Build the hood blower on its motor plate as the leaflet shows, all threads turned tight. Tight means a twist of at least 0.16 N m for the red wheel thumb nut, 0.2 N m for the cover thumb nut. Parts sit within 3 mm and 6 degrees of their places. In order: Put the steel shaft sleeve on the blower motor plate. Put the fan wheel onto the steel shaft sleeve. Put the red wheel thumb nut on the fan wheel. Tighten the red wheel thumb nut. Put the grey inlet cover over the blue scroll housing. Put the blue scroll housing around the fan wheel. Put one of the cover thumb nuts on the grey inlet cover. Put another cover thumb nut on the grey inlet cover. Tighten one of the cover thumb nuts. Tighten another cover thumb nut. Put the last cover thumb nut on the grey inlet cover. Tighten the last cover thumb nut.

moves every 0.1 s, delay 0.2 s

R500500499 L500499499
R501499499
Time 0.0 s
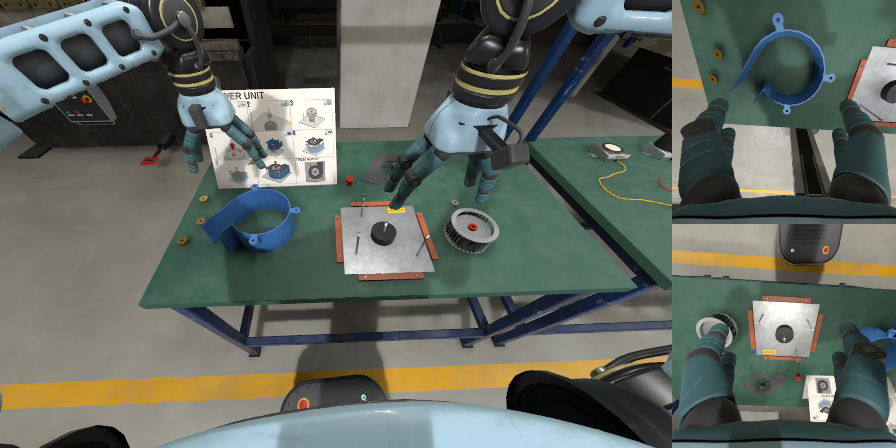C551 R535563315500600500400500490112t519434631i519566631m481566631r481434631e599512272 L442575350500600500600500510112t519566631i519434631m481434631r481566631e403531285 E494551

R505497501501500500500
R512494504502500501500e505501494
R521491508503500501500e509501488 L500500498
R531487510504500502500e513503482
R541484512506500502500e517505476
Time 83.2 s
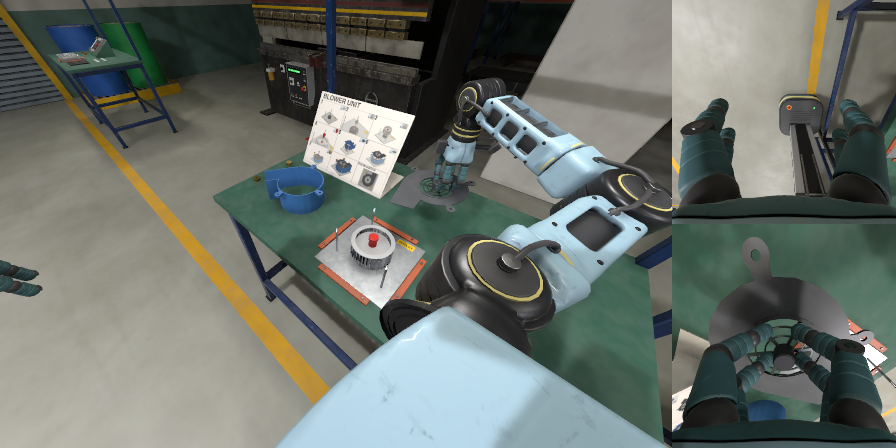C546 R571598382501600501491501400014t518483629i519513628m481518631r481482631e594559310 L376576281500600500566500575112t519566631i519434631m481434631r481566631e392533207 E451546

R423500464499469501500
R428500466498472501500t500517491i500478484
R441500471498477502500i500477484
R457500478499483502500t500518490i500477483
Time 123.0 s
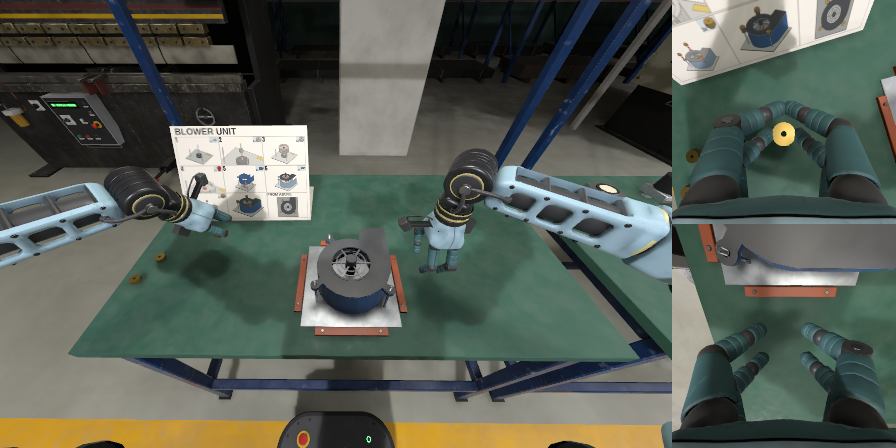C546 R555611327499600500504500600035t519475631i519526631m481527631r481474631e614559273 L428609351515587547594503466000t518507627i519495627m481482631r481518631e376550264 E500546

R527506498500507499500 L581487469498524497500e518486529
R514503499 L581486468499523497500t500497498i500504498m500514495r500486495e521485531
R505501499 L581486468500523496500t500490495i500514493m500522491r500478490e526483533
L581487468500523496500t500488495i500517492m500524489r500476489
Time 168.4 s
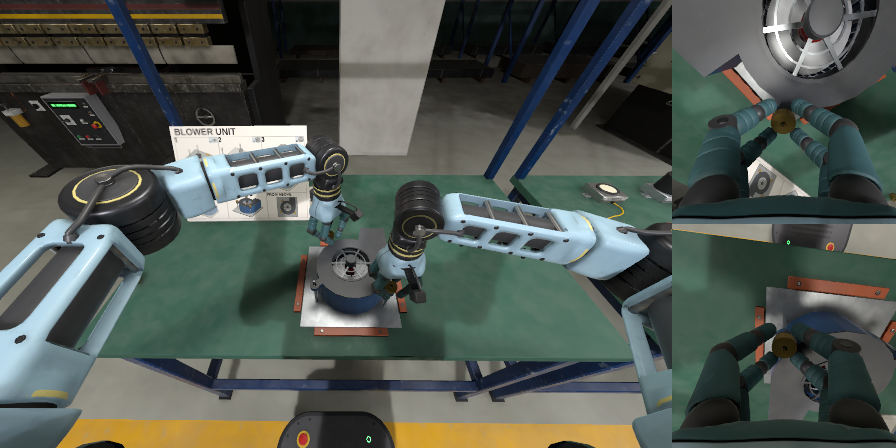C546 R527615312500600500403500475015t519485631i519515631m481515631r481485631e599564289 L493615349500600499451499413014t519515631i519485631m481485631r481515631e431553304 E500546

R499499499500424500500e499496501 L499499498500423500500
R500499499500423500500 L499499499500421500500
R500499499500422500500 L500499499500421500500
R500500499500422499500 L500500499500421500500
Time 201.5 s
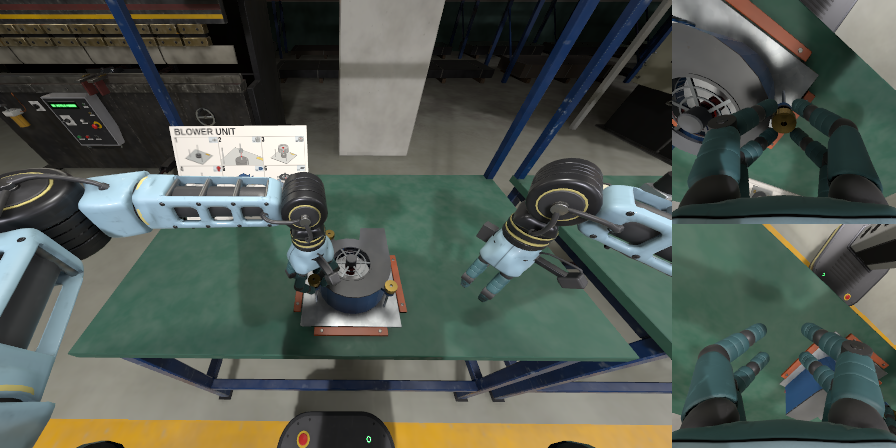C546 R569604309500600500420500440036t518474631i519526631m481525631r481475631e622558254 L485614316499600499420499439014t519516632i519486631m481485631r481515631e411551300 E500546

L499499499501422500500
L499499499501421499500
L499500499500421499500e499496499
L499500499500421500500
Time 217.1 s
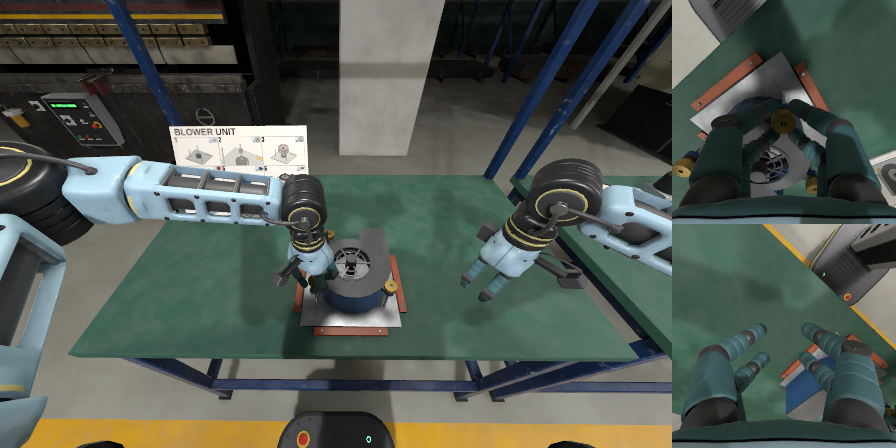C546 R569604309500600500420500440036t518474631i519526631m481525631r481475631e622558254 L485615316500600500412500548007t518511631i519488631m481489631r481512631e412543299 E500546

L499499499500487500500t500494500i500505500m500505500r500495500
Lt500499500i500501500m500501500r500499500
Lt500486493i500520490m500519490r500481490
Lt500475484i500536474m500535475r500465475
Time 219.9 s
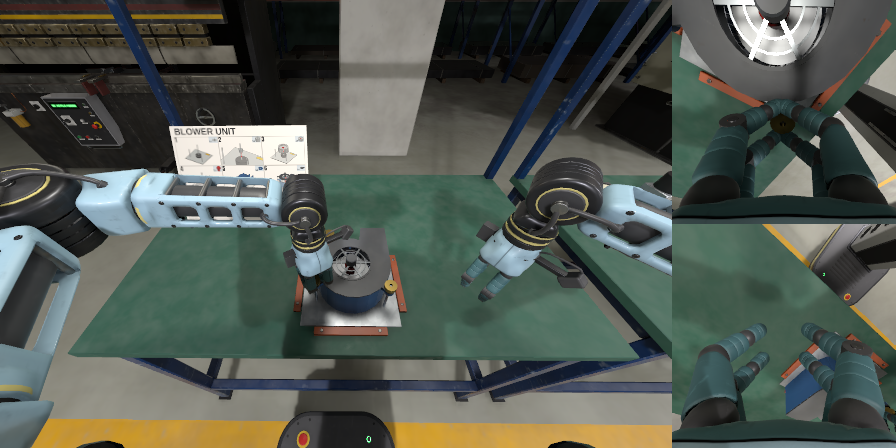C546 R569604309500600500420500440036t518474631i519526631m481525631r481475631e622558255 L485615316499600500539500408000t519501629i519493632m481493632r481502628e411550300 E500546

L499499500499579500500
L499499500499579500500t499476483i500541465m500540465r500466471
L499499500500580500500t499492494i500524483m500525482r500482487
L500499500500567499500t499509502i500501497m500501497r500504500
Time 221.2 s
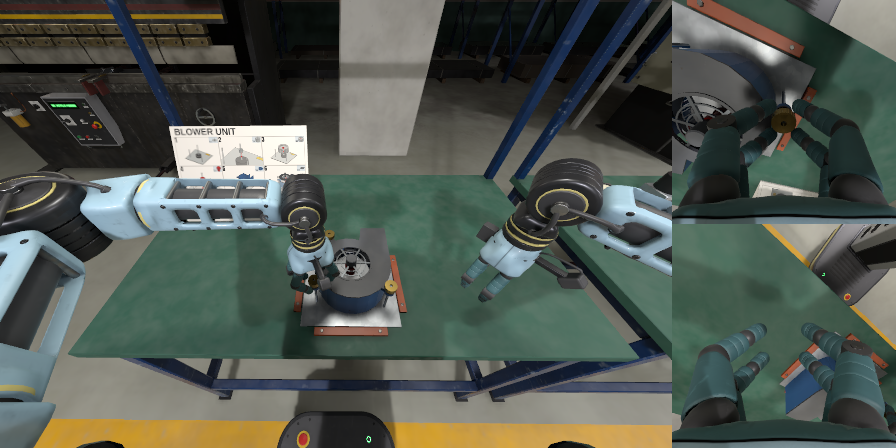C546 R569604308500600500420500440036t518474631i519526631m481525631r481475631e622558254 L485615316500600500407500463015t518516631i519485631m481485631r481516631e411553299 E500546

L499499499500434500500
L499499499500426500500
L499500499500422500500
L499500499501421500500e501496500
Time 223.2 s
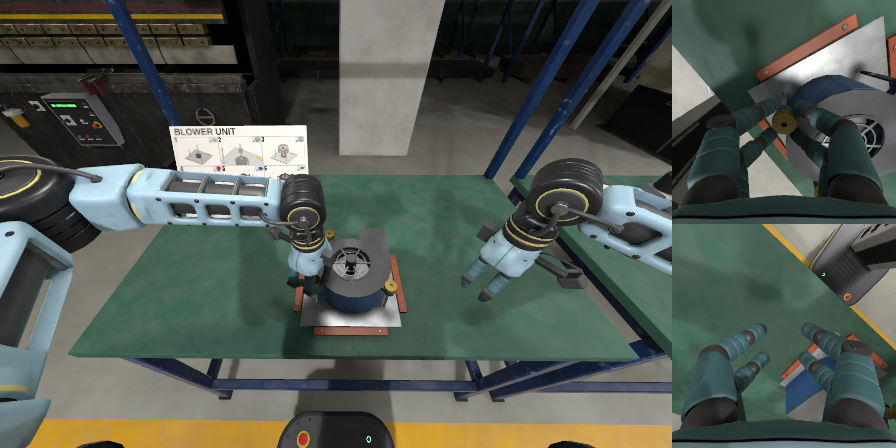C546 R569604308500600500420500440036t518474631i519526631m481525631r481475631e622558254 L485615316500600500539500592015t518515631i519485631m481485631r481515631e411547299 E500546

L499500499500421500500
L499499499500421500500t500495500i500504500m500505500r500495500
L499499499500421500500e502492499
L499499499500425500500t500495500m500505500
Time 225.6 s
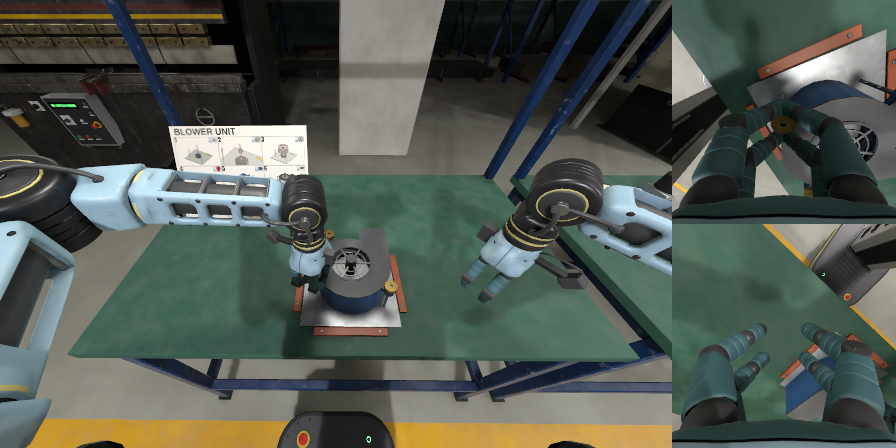C546 R569604308500600500420500440036t518474631i519526631m481525631r481475631e622558254 L485615316499600500549501587000t519501629i519495630m481496630r481503630e412547299 E500546

L498499499500578500500
L498499499500578500500
L498499499500578499500t499474480e500501500
L498499499500578499500r500460462
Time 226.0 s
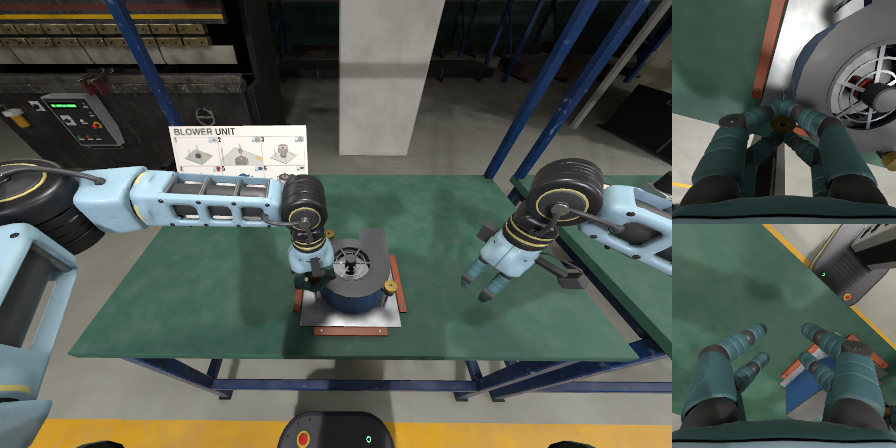C546 R569604308500600500420500440036t518474631i519526631m481525631r481475631e622558254 L485615316499600500600501509000t519501629i519494630m481496630r481503630e411549299 E500546

L498499499500578500500i500541462
L498499499500577500500
L498499500500577500500
L498499500500577500500
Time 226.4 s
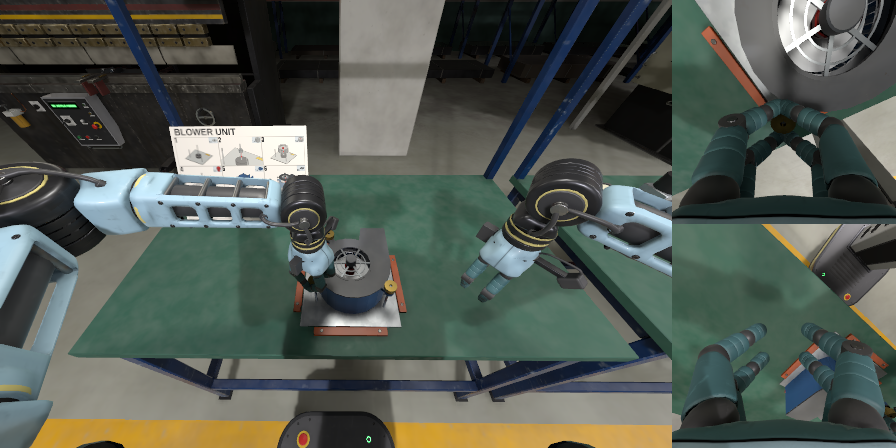C546 R569604308500600500420500440036t518474631i519526631m481525631r481475631e622558254 L485615316500600500578500438000t519501628i519493631m481497630r481503630e411549299 E500546

L498499500500578500500t499476483m500540462
L499499500500578500500
L499499500500578500500e499502500
L499499500500578500500t499480486i500539466m500537468r500463467
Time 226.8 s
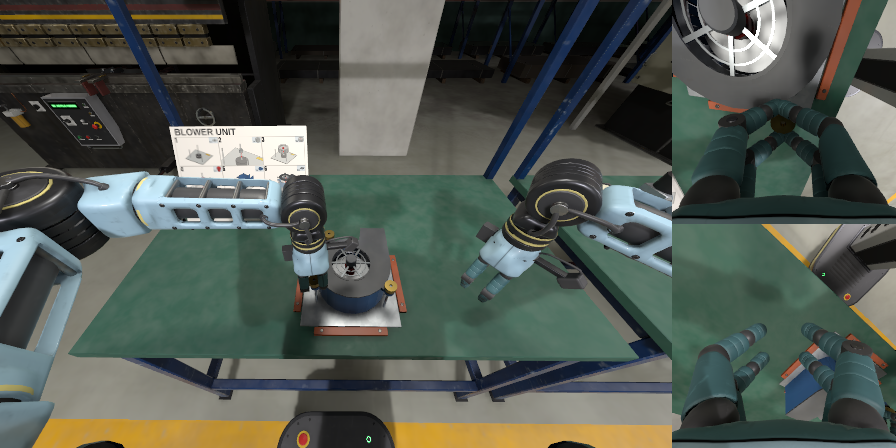C546 R569604309500600500420500440036t518474631i519526631m481525631r481475631e622558254 L485615316499600500492500400000t519499627i519493632m481497630r481504631e411551300 E500546

L499499500500578500500t499498497i500521485m500517487r500482486
L499499499500565500500t499519503i500494497m500489499r500510498
L498500498500542500500t499525504i500484499m500478501r500520500
L497500498t499528506m500479502
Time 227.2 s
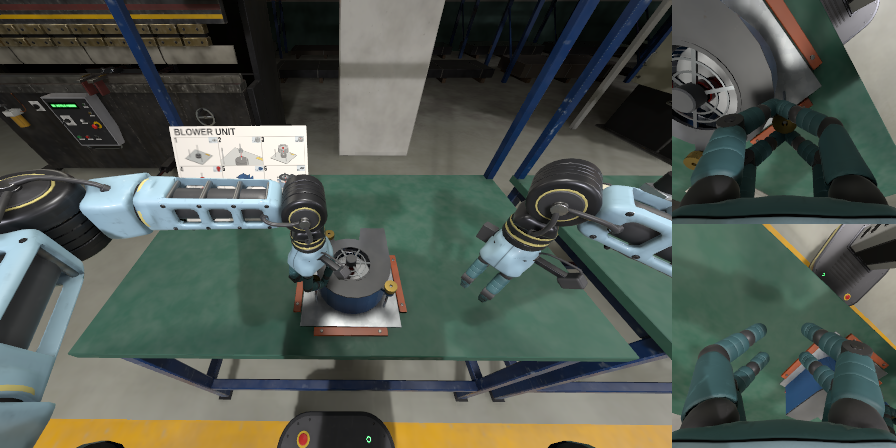C546 R569604308500600500420500440036t518474631i519526631m481525631r481475631e622558254 L485615316499600500426500433000t519499626i519490632m481497630r481506631e411552299 E500546

Lt500523504r500517502
Lt500508501r500508501
Lt500501500r500503500
hold
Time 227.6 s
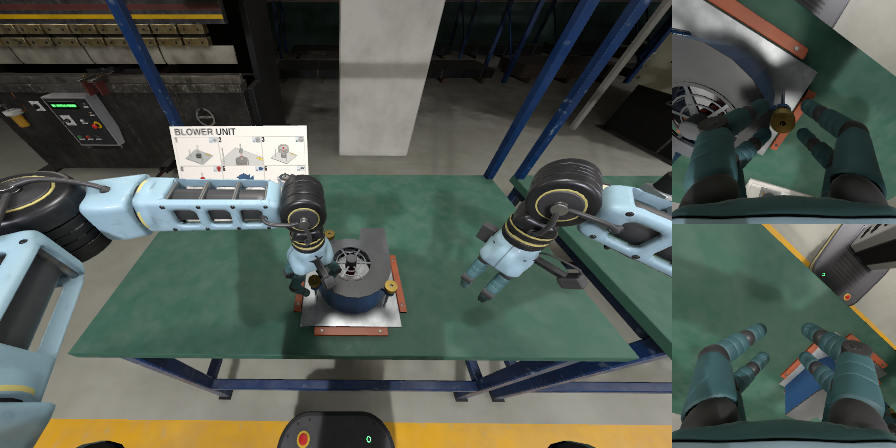C546 R569604308500600500420500440036t518474631i519526631m481525631r481475631e622558254 L485615316500600500411500454035t518527631i519476631m481477631r481525631e411552300 E500546

hold
Lt500499500
L499500499500489500500
L499500499500469500500e501496500
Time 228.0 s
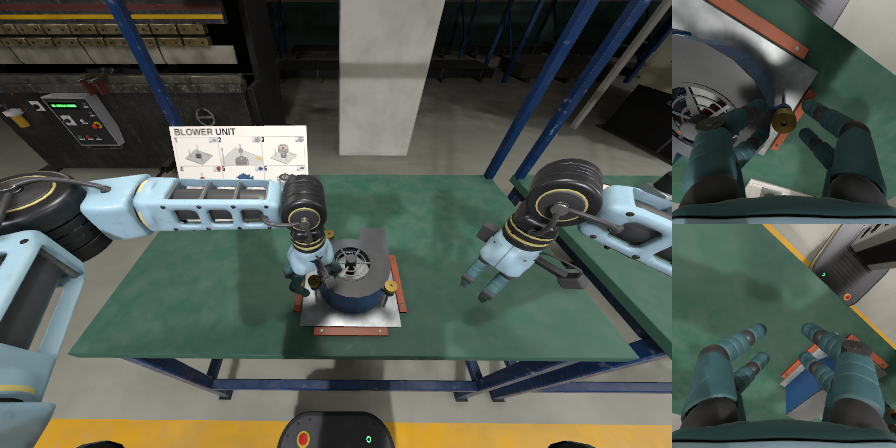C546 R569604308500600500420500440036t518474631i519526631m481525631r481475631e622558254 L485615316499600500411499454036t518526631i519475631m481475631r481526631e411552300 E500546

L499500499500450500500
L498499499500438500500
L497499499500434499500
L495499498500433499500
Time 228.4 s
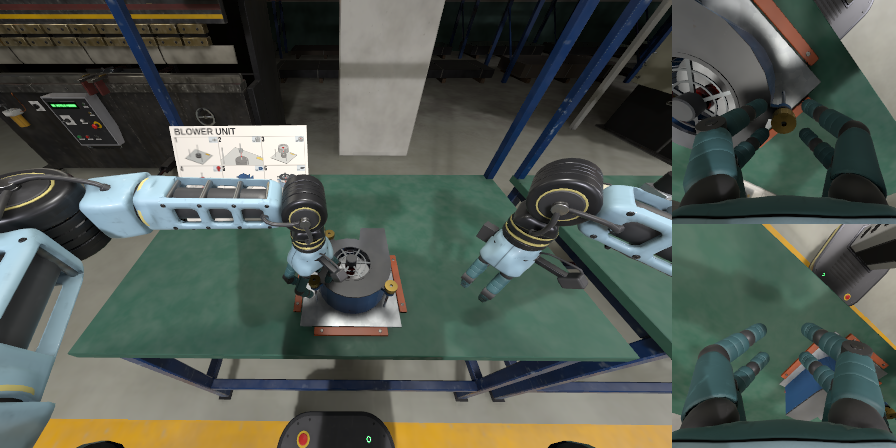C546 R569604308500600500420500440036t518474631i519526631m481525631r481475631e622558254 L485615316499600500432499426035t518526631i519475631m481475631r481526631e411551300 E500546

L493499497500432500500
L491499495500432500500e492495496
L492499492500432500500
L494499489500432500500
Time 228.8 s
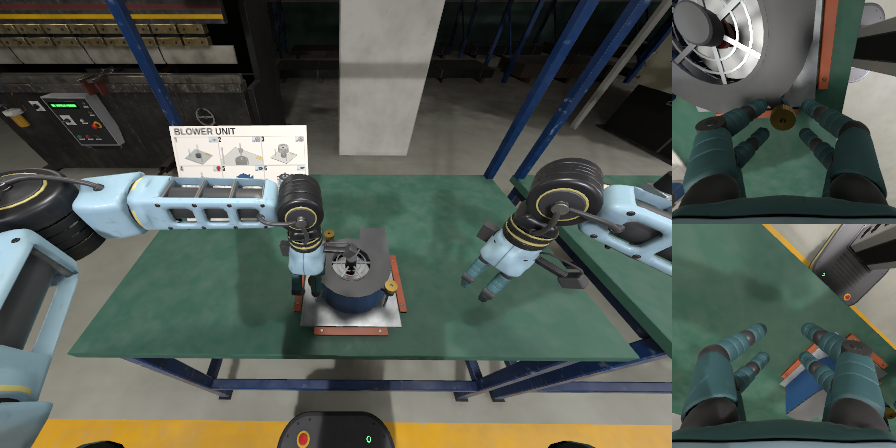C546 R569604308500600500420500440036t518474631i519526631m481525631r481475631e622558254 L483615316500600499511499401035t518526631i519475631m481475631r481526631e409551299 E500546

L498499489500432500500t500497499i500504499m500505499r500496499
L502499490500432500500t500489497i500516496m500517495r500484496
L504500493500444500500t500495500i500505500m500505500r500495500
L503500495500464500500t500496501i500503501m500504501r500497501
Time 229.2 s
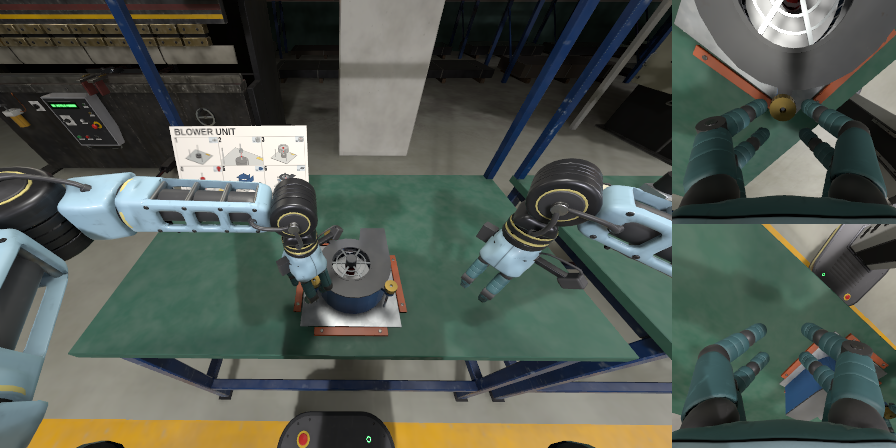C546 R569604308500600500420500440036t518474631i519526631m481525631r481475631e622558254 L482615313500600499570500429033t518524631i519476631m481477631r481525631e408550298 E500546

Lt500503501i500496501m500500502r500499502
Lm500503501
Lm500505500r500496500
Lm500505500r500495500
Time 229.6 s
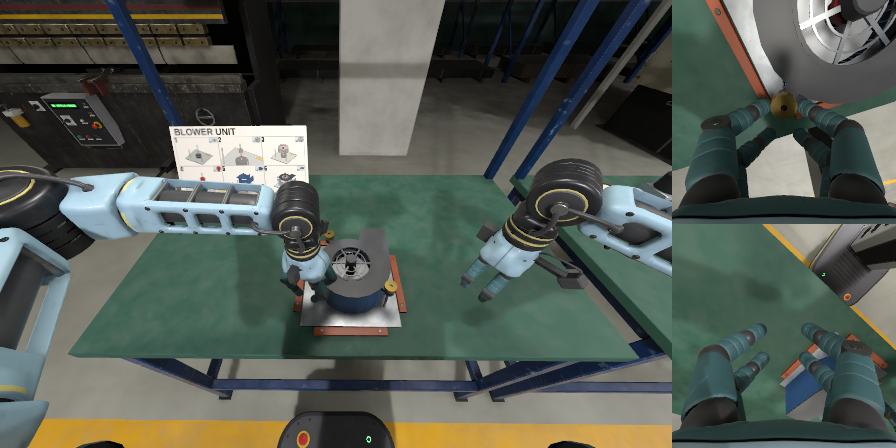C546 R569604308500600500420500440036t518474631i519526631m481525631r481475631e622558254 L483615312500600500592500462027t518521631i519479631m481483631r481518631e408550298 E500546

Lm500505500r500495500
Lm500505500r500495500
Lm500505500r500495500
Lm500505500r500495500
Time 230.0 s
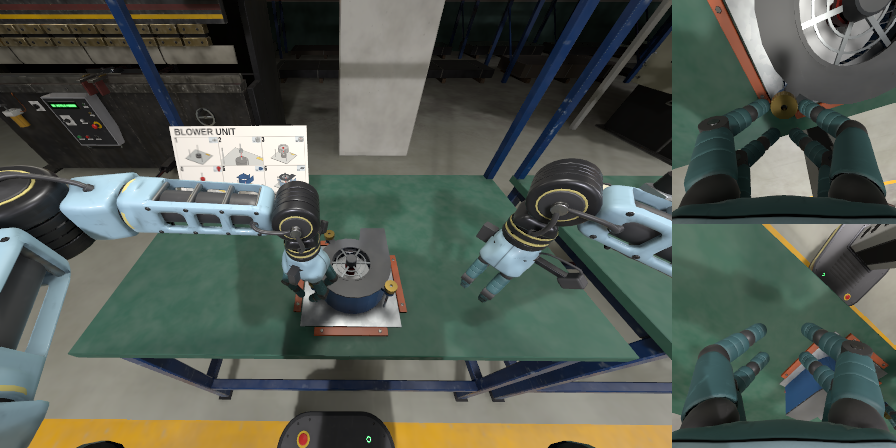C546 R569604308500600500420500440036t518474631i519526631m481525631r481475631e622558254 L483615312500600500593500462029t518522631i519477631m481489631r481512631e408550298 E500546

Lm500505500r500495500
Lr500495500
Lt500498500i500503500m500503499r500497499
Lt500485495i500523492m500521488r500479488
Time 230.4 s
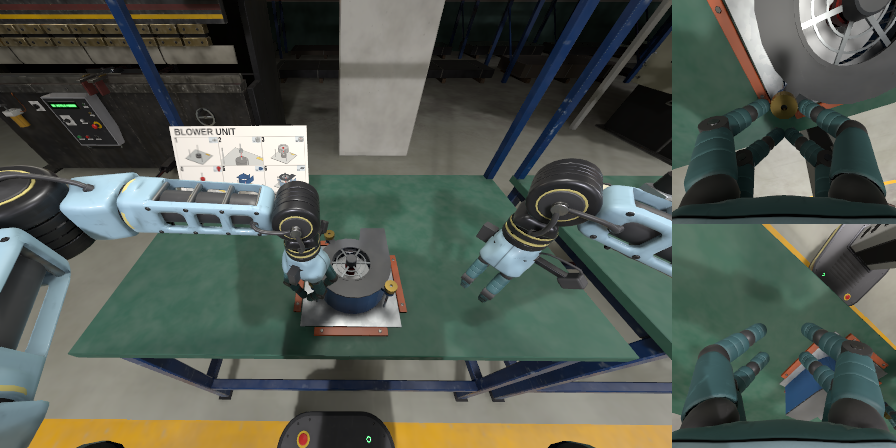C546 R569604308500600500420500440036t518474631i519526631m481525631r481475631e622558254 L483615312500600500593500462029t518522631i519477631m481494631r481508631e408550298 E500546

Lt500496500i500504500m500502499r500496499
Lt500499500i500503500m500504499r500496499
Lt500487495i500522491m500522487r500478488
Lt500474487i500539477m500537471r500463471
Lt500469482i500545467m500542460r500458461
Li500544468
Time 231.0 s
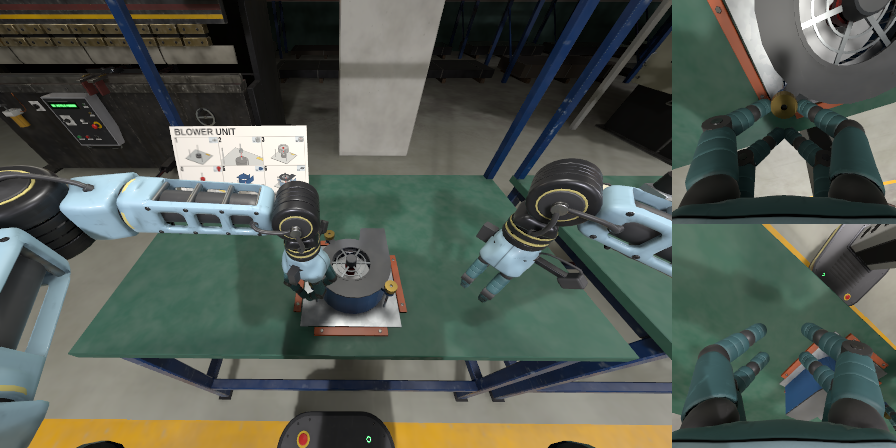C546 R569604308500600500420500440036t518474631i519526631m481525631r481475631e622558254 L483615312500600500593500462023t518519631i519481631m481495631r481506631e408550298 E500546

L499499500500504500500i500544468m500542461r500458462
L498499502500512500500t501471484
L497499503501519500500
L497499504501524500500e499497499
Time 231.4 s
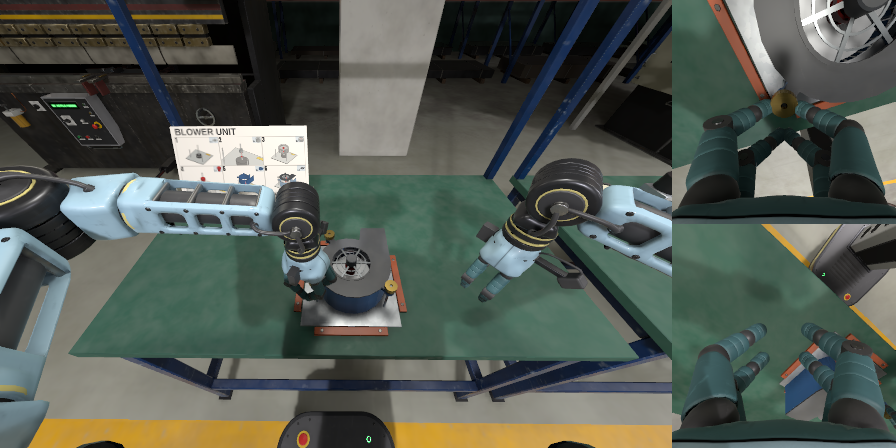C546 R569604309500600500420500440036t518474631i519526631m481525631r481475631e622558255 L483615311500600499592500460018t518516629i519483630m481496631r481505630e409550299 E500546

L497499504501526500500
L497499505500527500500
L497499504500528500500
L497499503500528499500
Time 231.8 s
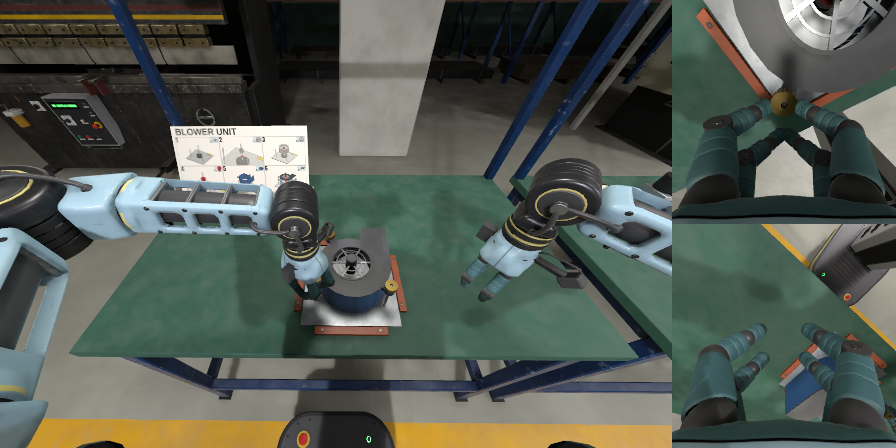C546 R569604309500600500420500440036t518474631i519526631m481525631r481475631e622558255 L482615312499600500581500441018t519517629i519482630m481496631r481505630e408549298 E500546

L497499503500527499500
L497499503500527499500
L497499504500527500500
L498499504501528500500
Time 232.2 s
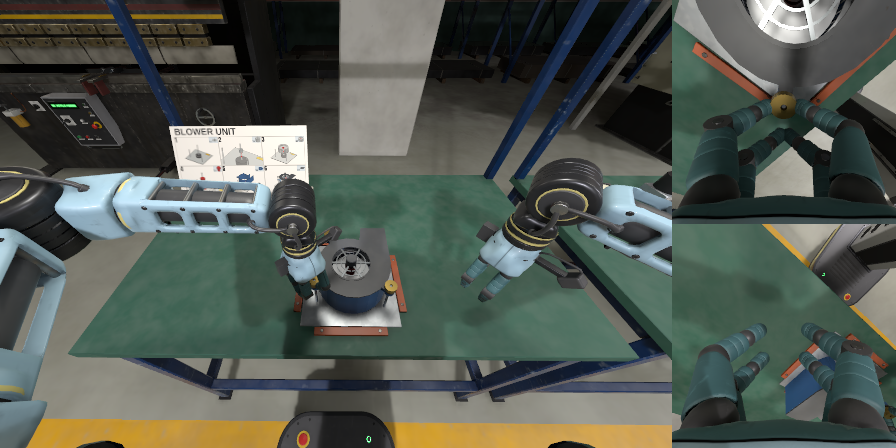C546 R569604309500600500420500440036t518474631i519526631m481525631r481475631e622558254 L481615313500600499557500418018t520517629i519483630m481496631r481505630e407550298 E500546

L498499504501528500500
L498499504500527500500
L498499504500527500500
L499499504500527500500
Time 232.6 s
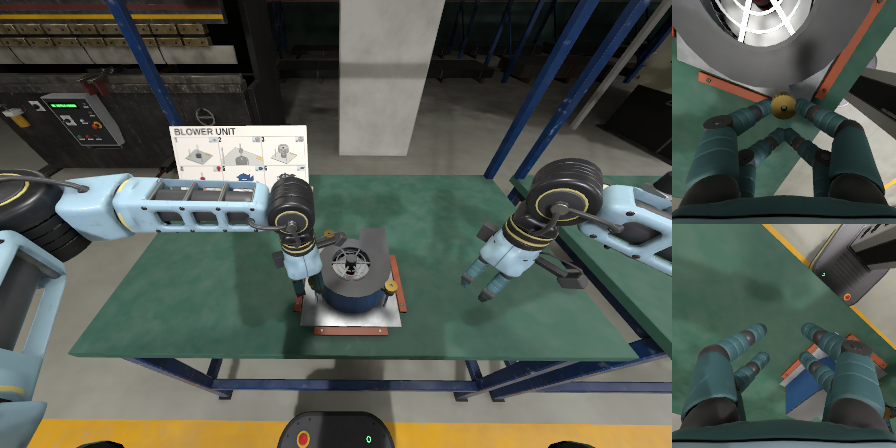C546 R569604308500600500420500440036t518474631i519526631m481525631r481475631e622558254 L481615315499600500534500406018t520517629i519483630m481496631r481505630e407550298 E500546

L499499503500523500500t498472485i501544467
L499499502500516499500
hold
Li501544467
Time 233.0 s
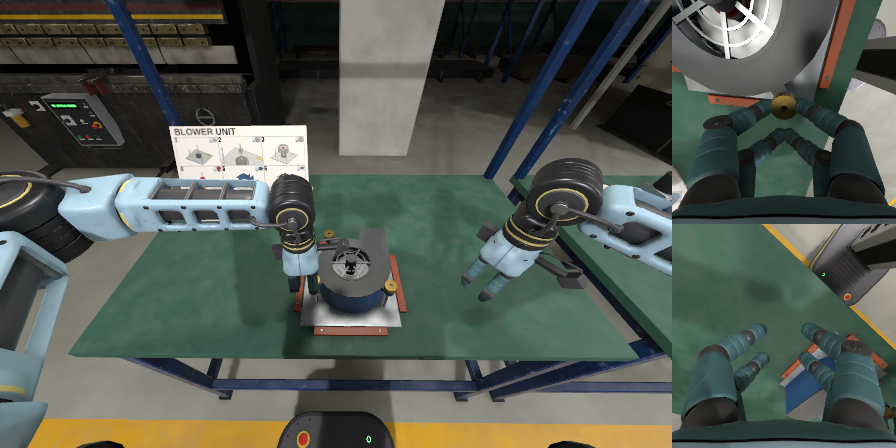C546 R569604309500600500420500440036t518474631i519526631m481525631r481475631e622558254 L480615316499600500504500400019t521517629i519483630m481496631r481505630e407551298 E500546

L499499499i502544467
Li502544467
L499499499500503500500i502544467
L499499500500510500500i502544467
L499499502500518500500i502544467
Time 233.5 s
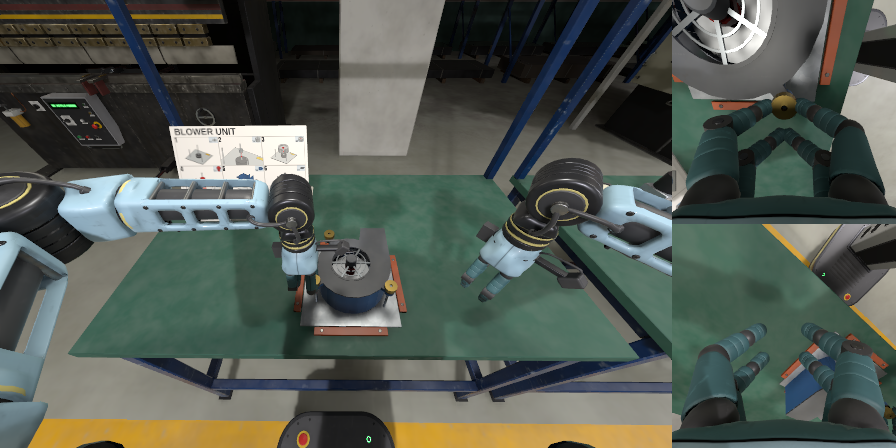C546 R569604308500600500420500440036t518474631i519526631m481525631r481475631e622558254 L480615316500600500500500400019t521517629i519483630m481496631r481505630e407551298 E500546

L500499503500524500500i502544467e502498501
L500499503500525500500i502544467
L500499502500519500500i502544467
L498499501500512500500i503544467
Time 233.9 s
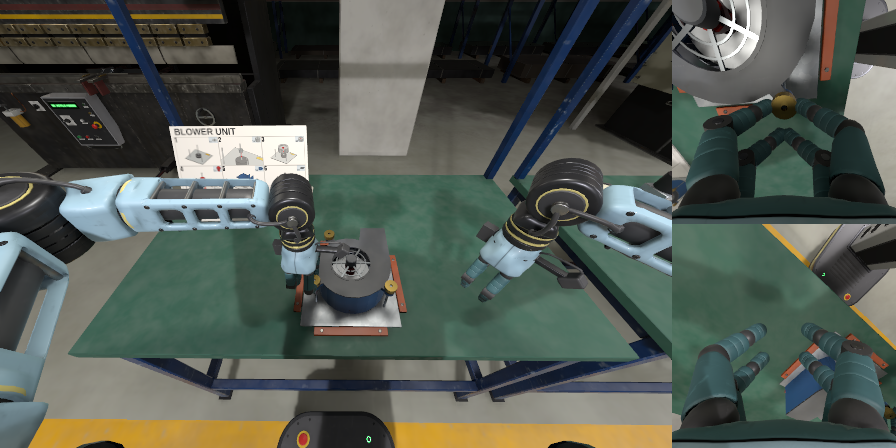C546 R569604308500600500420500440036t518474631i519526631m481525631r481475631e622558254 L481615317499600500483500402019t521517629i519482630m481496631r481505630e407551298 E500546

Li503541469
Li503541469
Li503541469
Li503541469
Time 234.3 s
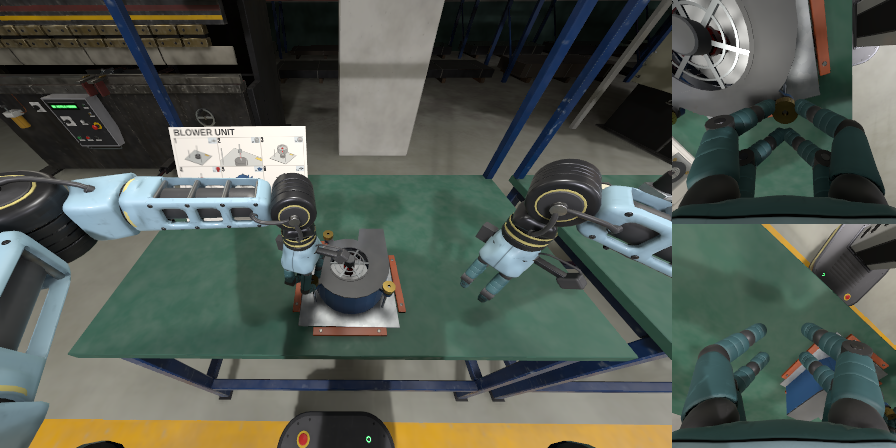C546 R569604308500600500420500440036t518474631i519526631m481525631r481475631e621558255 L481615317500600500469500405016t519517629i519485630m481496631r481505630e407551298 E500546

Lt499485494i502524488m500525484r500475485
Lt499500500i500499500m500499500r500499500
Lt500502500i500498500m500498500r500502500
Lt500504500i500496500m500496500r500504500
Lt500510500i500491500m500486499r500515499
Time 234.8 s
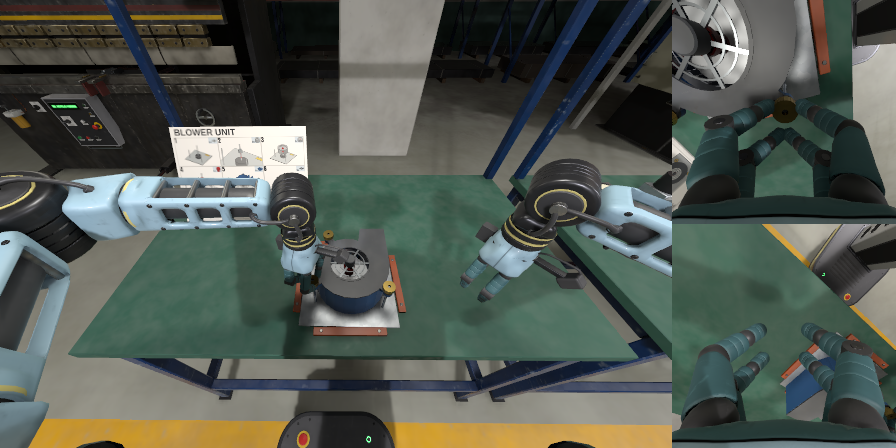C546 R569604309500600500420500440036t518474631i519526631m481525631r481475631e621558255 L481615318500600500469500405020t519519630i519483630m481494631r481506631e407551298 E500546

L498500499t500511501i500490500m500482500r500517500
Lt499509501r500515500
Lt499501501i500498501m500490500
Lt499496501
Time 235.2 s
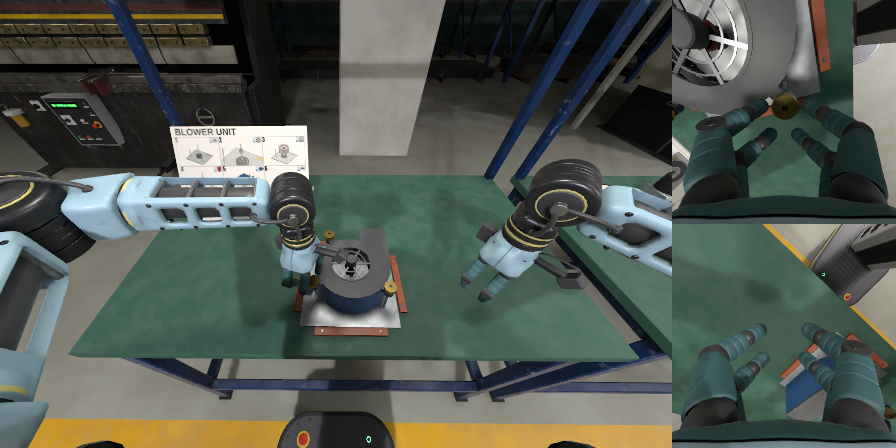C546 R569604308500600500420500440036t518474631i519526631m481525631r481475631e622558254 L481615318500600500469500405038t519529630i519475630m481481631r481519631e407551298 E500546

Lr500502500
Lt500497500
hold
hold
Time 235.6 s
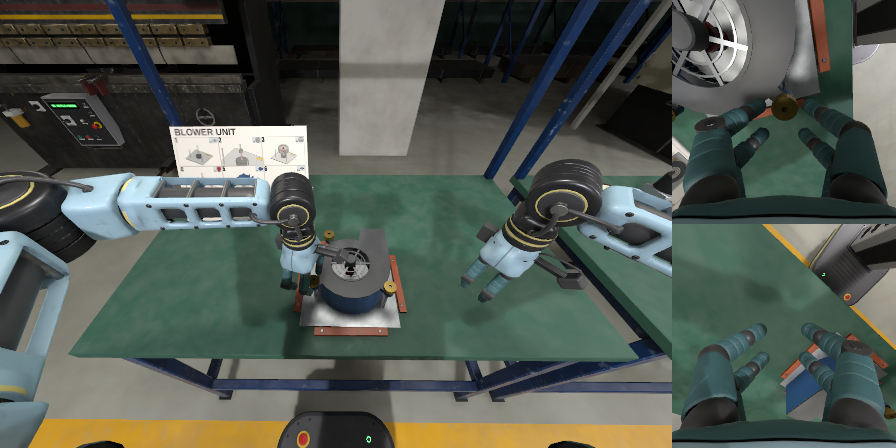C546 R569604308500600500420500440036t518474631i519526631m481525631r481475631e622558254 L481615318500600500469500405037t518526631i519474631m481475631r481525631e407551298 E500546

L498500499t500497499i500505499m500505499r500495499
L497500499t500489497i500517495m500517495r500483495
Lt500496500i500505500m500505500r500495500
Lt500497501i500504501m500503501r500497501
Lt500504501i500497501m500500502r500500502
Lm500502501r500498501
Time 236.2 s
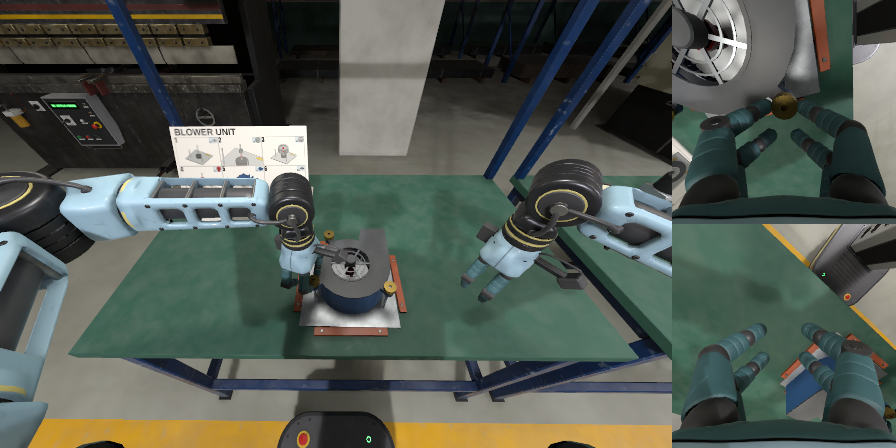C546 R569604308500600500420500440036t518474631i519526631m481525631r481475631e622558254 L480615318500600500469500405025t518521630i519480631m481483630r481517630e407551298 E500546

Lm500504500r500496500
Lm500504500r500495500
Lm500504500
Lm500504500r500496500
Lm500504500r500496500
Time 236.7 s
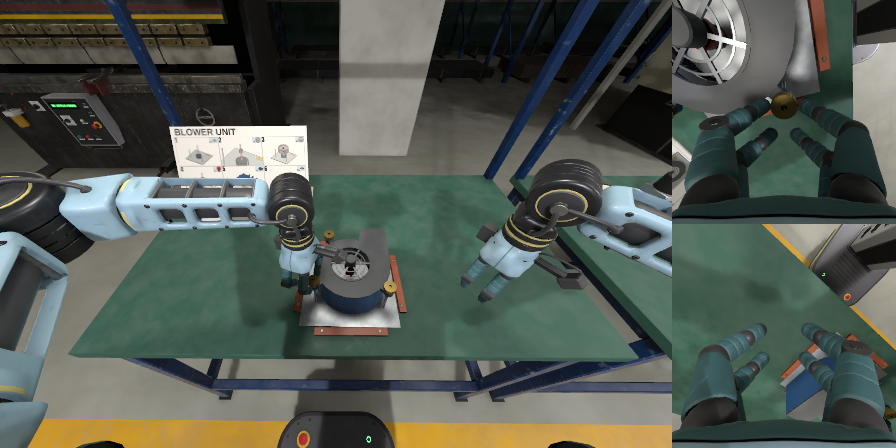C546 R569604308500600500420500440036t518474631i519526631m481525631r481475631e622558254 L480615318500600500469500405030t518524631i519478631m481486631r481514631e407551298 E500546

Lm500504500r500496500
Lm500504500r500496500
Lm500504500r500496500
Lm500504500r500495500
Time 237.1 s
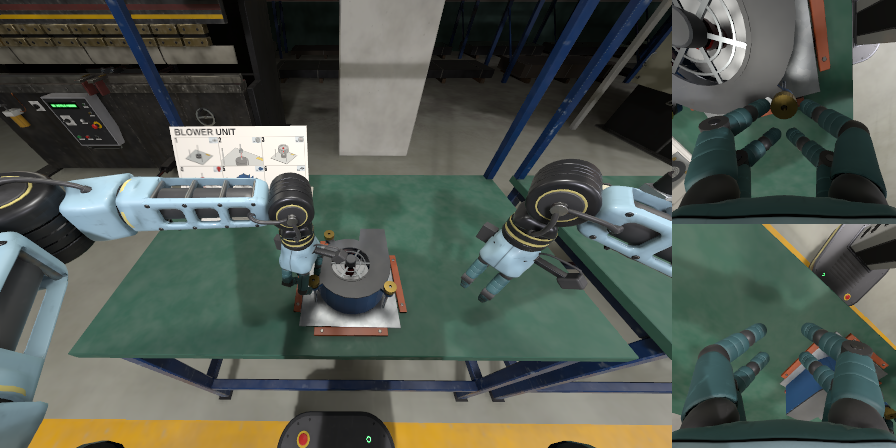C546 R569604308500600500420500440036t518474631i519526631m481525631r481475631e622558254 L480615318500600500469500405030t518524631i519478631m481490631r481510631e407551298 E500546

Lt500497500i500505499m500504499r500496499
Lt500484495i500525490m500522487r500478487
Lt500496500i500504500m500503500r500497500
Lt500501500i500501500m500502499r500498499
